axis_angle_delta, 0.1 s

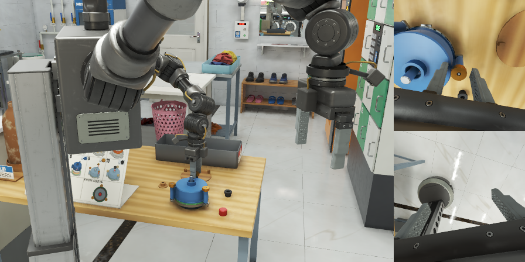R 416 -478 505, 0 0 -100, 0 -100 0, 110. L 400 311 97, 0 0 -100, 65 76 0, 40. Base. Camera 30 -1045 765, 25 91 -33, 96 -26 1

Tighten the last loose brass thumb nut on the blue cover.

right position: 0.0 0.0 0.0
left position: 0.0 0.0 0.0; rotation: 0.00 0.00 -1.00 3.0; gripper: 0.0
base: 0.0 0.0 0.0
